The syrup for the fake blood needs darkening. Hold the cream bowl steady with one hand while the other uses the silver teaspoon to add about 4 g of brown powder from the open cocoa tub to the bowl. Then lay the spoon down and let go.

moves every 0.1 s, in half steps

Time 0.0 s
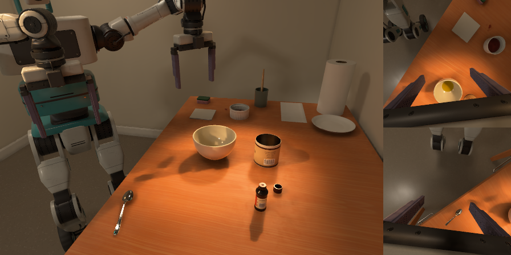C528 R413582400500600500588500548128e339520394 L499577470500600500588500548128e482510543

hold
hold
L503500503500498500500
L508500506499496499500
L514500509497494500500
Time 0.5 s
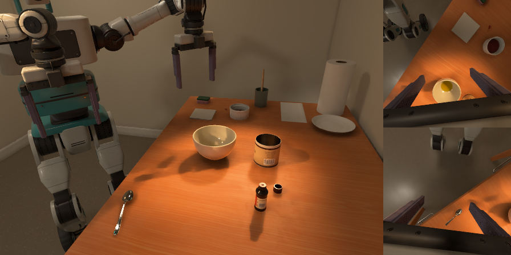C528 R414582400500600500588500548128e339520394 L500577471500600499587500550128e482511544

L518500513497492500500e497506514
L524500516497490500500e495504518
L527500519494488500500e497510520
L529504522494484500500e497516525
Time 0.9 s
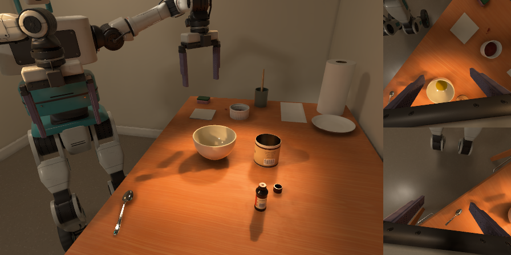C528 R414582400500600500588500548128e339520394 L506577474500600496582502557128e482513548

L529508525494484500500e497520525
L529510525493484501500e497524525
L531512523494482503500e497528525
L529518522494482503500e500532520
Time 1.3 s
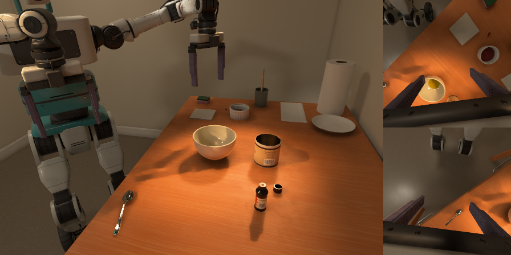C528 R414582400500600500588500548128e339521394 L512580480500600490573507568128e481519554

L527522519493484504500e500536520
L524526513493486504500e501540516
L521530507494486506500e504540507
L517532500494486506500e504540504
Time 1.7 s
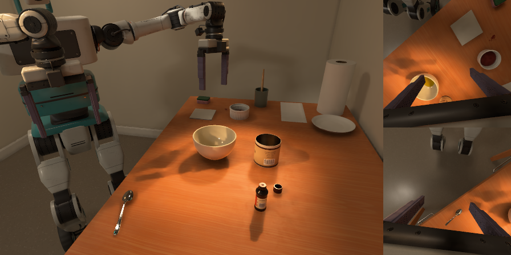C528 R414582400500600500588500548128e339521394 L517586482497599484565514575128e482528557

L514532495494488506500e507542499
L512532486494492506500e509540492
L509534478494494506500e512538483
L505532470496496504500e512540478
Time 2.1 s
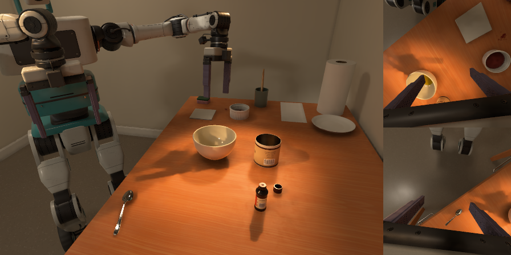C528 R414582400500600500588500548128e339521394 L520593478493598480559520578128e483536555

Re499498501 L503526463497498503500e512534472
L502520459e515526469
L504516452e515522463
L504512452500502497500e515514461
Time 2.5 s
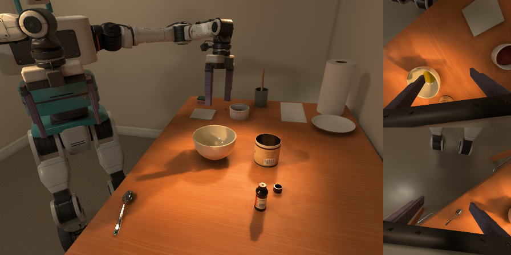C528 R414582400500600500588500548128e339520394 L520598469493597479559521578128e486543548

L502504453e513506462
L505498453500502494500e512502461
L506494455502504493500e511496462
L506492458502504493500e509492463
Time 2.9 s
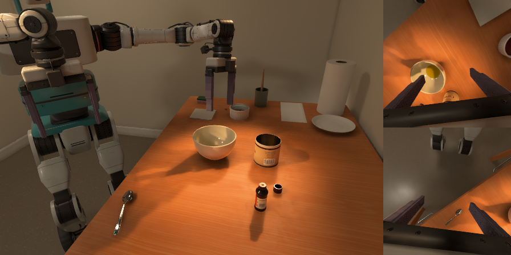C528 R414582400500600500588500548128e339520394 L521597459496598480562518577128e489544539

L508486462502504490500e508490468
L509484466502502490500e506488472
L509482469502502490500e506482475
L509482475502502490500e505484476
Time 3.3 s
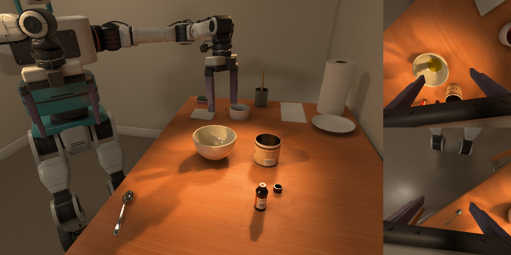C528 R414582400500600500588500548128e339520394 L523593452503598482564512575128e490541532

L510482479503502492500e503488480
L509484483502502493500e503490483
Re500500500 L507486487500500494500e502488487
L504490490501500496500e499488493
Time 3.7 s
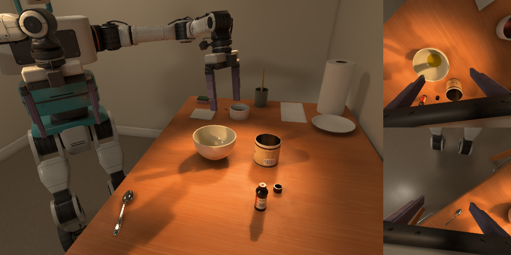C528 R414582400500600500588500548128e339520394 L525590448507598483565508575128e491538528

L503492494
L503496497500500497500
hold
L500500500500500500500
hold
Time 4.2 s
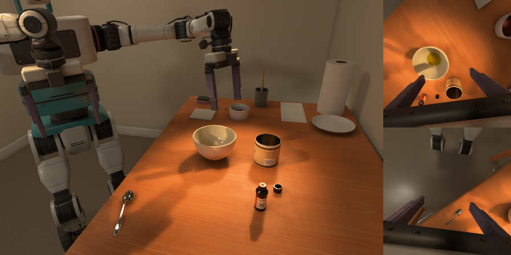C528 R414582400500600500588500548128e339520394 L525589448509598483566507575128e491537527

hold
L497520500500500500460
L497540500500500500460
L499552501500500500460
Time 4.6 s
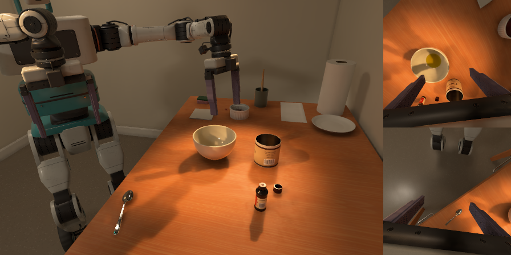C528 R414582400500600500588500548128e339520394 L525595448509598483566507575116e491538527

L499556499
L499548499499500501460
L500534500499500501460
L501516501500500500466
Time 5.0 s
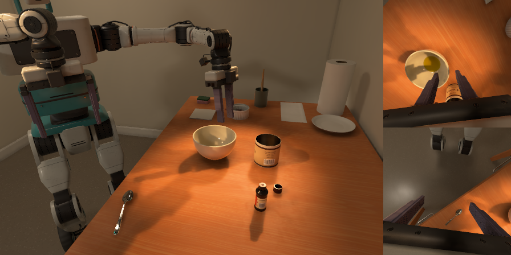C528 R414582400500600500588500548128e339520394 L525604448508598483566508575038e491541528

hold
L499500499
hold
L500502500
L501508501
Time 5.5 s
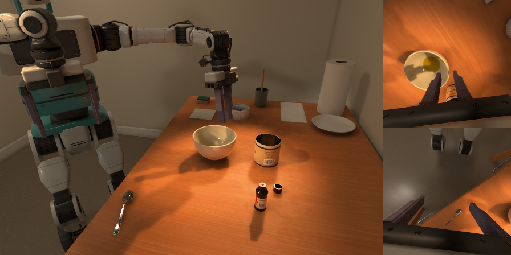C528 R414582400500600500588500548128e339520394 L525605447508598483566507575033e491541528

L500516503
L501522504
L503528503
L501530501
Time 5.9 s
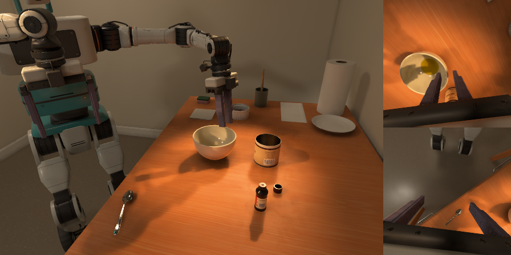C528 R414582400500600500588500548128e339520394 L525610448508598483566507575033e491542529

L501526499
L501522499
L501518499
L500510500
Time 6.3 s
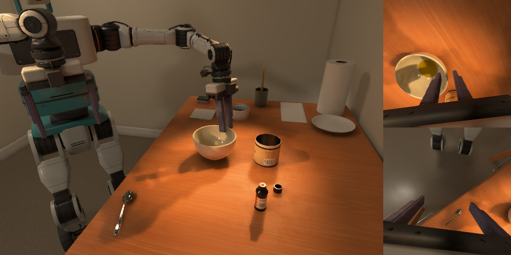C528 R414582400500600500588500548128e339520394 L525615448508598483566507575033e491544528

hold
hold
L500500500500500500467
hold
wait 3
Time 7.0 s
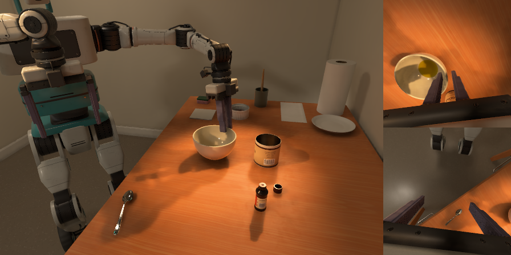C528 R414582400500600500588500548128e339520394 L525615448508598483566507575015e491544528

hold
hold
hold
L497502503
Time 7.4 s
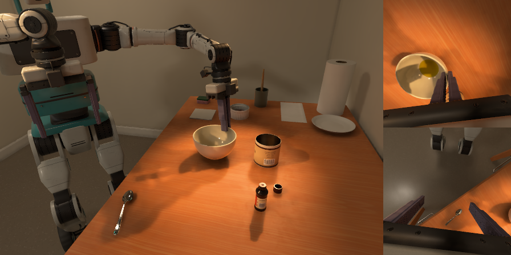C528 R414582400500600500588500548128e339520394 L525615448508598483566508575007e491544528

L489500503
L479500504
L467502504
L459502504
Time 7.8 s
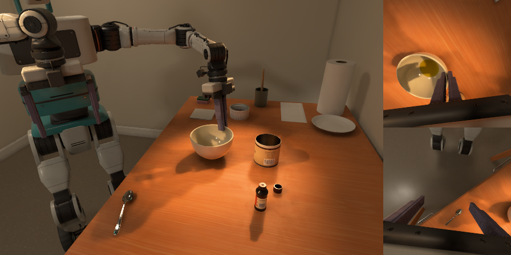C528 R414582400500600500588500548128e339520394 L522614448509598482565508575007e490543531

L448502503
L441502505
L436504506
L433504506
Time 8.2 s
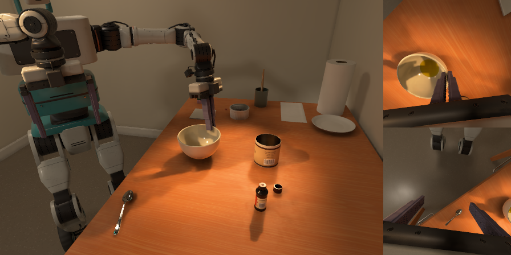C528 R414582400500600500588500548128e339520394 L510614449509598482565508575007e490543535

L432504507
L435504507
L438504505
L446506505
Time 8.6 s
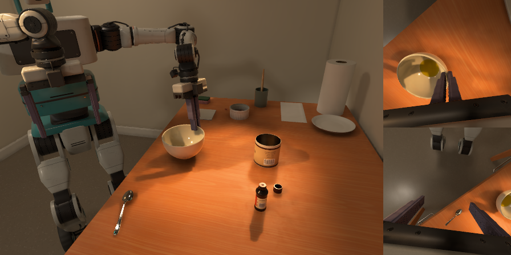C528 R414582400500600500588500548128e339520394 L496614450509598482565508575007e489543537

L455506505e501496496
L463506505e501494496
L473506504
L483508503504502501527
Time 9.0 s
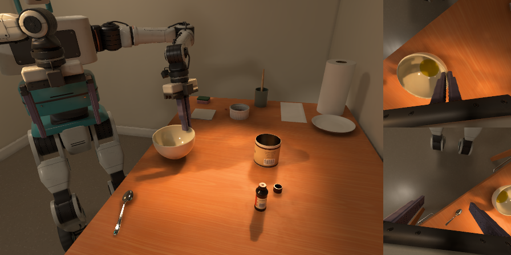C528 R414582400500600500588500548128e339520394 L489614451509598482565508575007e489542538

hold
hold
hold
L500500500501502499500
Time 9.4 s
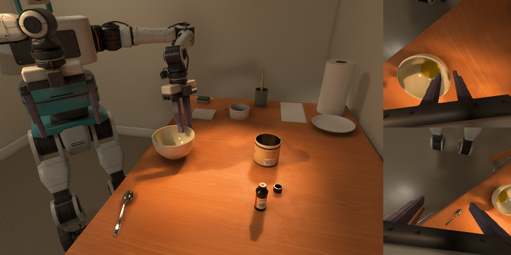C528 R414582400500600500588500548128e339520394 L488615451508598483565508575034e489542537

hold
hold
hold
L500482500
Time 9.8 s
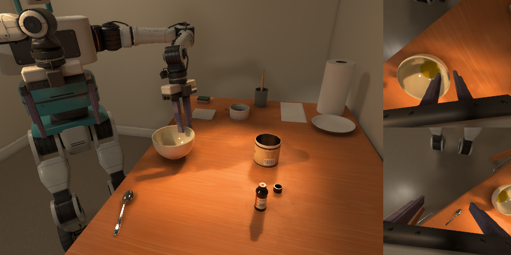C528 R414582400500600500588500548128e339520394 L488615451508598483566507575034e489542537

L501462499
L507448496
L518446493500498497540
L546462481497496491540
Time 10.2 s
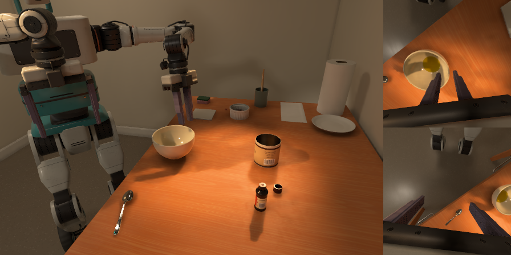C528 R414582400500600500588500548128e339520394 L490605450509598483565507575034e490541537

L575482469495494486540
L595496461493492484540
L605500456492492483540
L608502457490492481540
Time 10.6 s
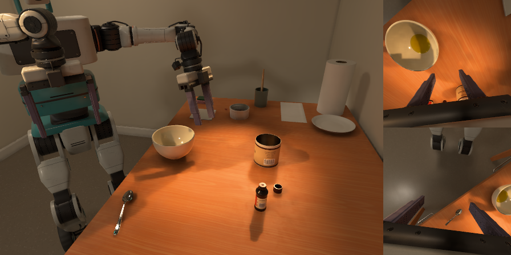C528 R414582400500600500588500548128e339520394 L510602442521596479562504578075e490541531

L608502457490492481538e503500469
L610502455492492480500
L610500455490490479500
L608502457489490480500
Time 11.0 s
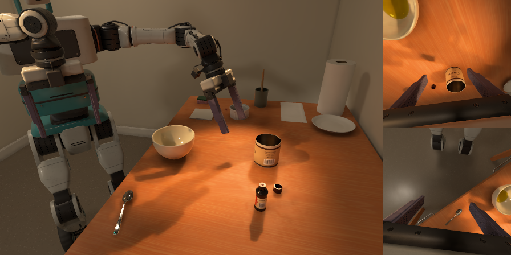C528 R414582400500600500588500548128e339520394 L533603433535590475557501582113e491542522

L605504456489492483500
L594508462490494484500
L580510467490494484500
L554516478493496487500
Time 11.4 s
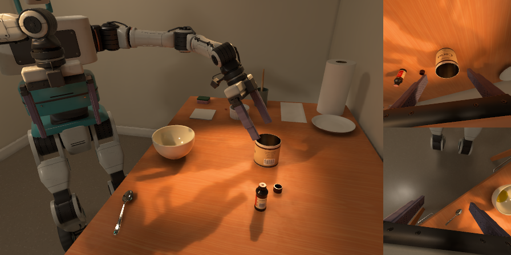C528 R414582400500600500588500548128e339520394 L554604424546584472552500585113e490545511

L529520486
L513514493499500496500
hold
hold
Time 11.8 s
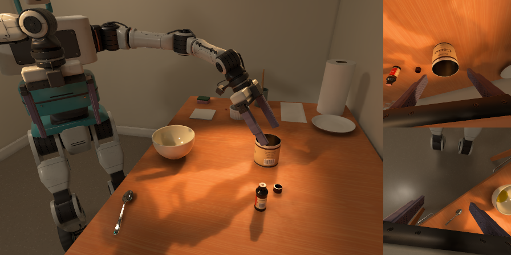C528 R414582400500600500588500548128e339520394 L558607423549582471552500585113e490547509

hold
L500512500
L500524500
L500534497e497504497
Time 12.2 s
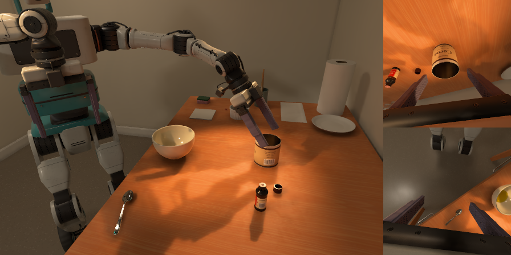C528 R414582400500600500588500548128e339520394 L558610423549582471552500586113e490548508

L500540497
L499542499
L500542500499500501500
L500536500
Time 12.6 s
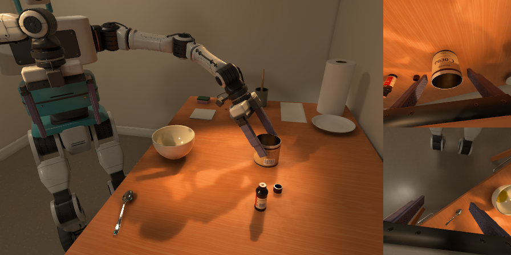C528 R414582400500600500588500548128e339520394 L558619422549582470552500585113e489550507

L500528500
L500516500
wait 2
L500500500500500500497
hold
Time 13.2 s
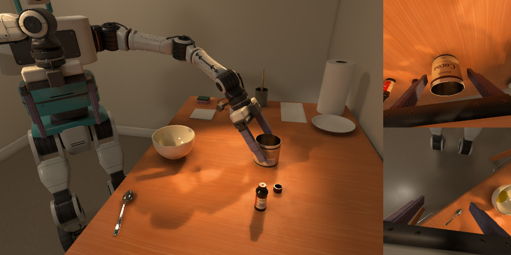C528 R414582400500600500588500548128e339520394 L558623422549582470552500585113e489552506

hold
hold
L500500500500500500497
hold
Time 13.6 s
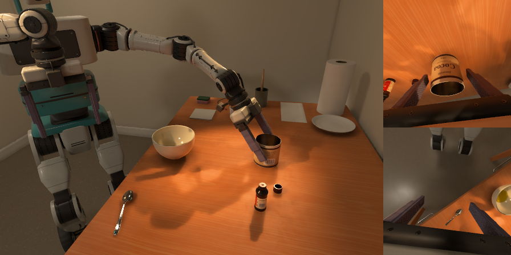C528 R414582400500600500588500548128e339520394 L558623422549582470552500585108e489552506

L500500500500500500497
hold
L500500500500500500497
hold
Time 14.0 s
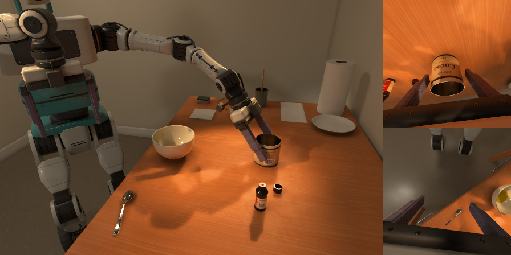C528 R414582400500600500588500548128e339520394 L558623422549582470552500585102e489552506

L500500500500500500497
hold
L500500500500500500497
hold
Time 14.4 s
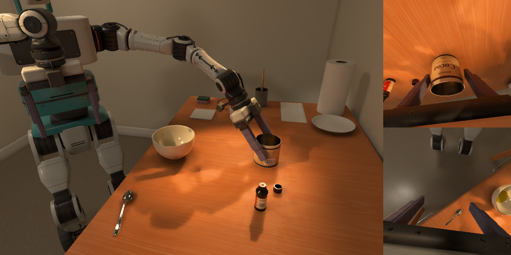C528 R414582400500600500588500548128e339520394 L558623422549582470552500585096e489552506

L500500500500500500497
hold
L500500500500500500497
hold
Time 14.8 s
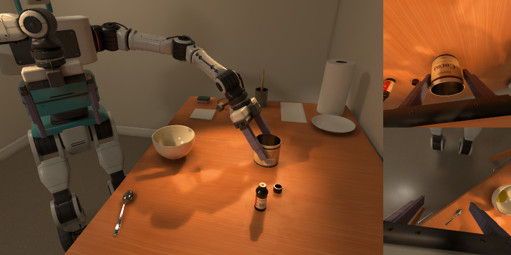C528 R414582400500600500588500548128e339520394 L558623422549582470552500585090e489552506

L500500500500500500497
hold
L500500500500500500497
hold
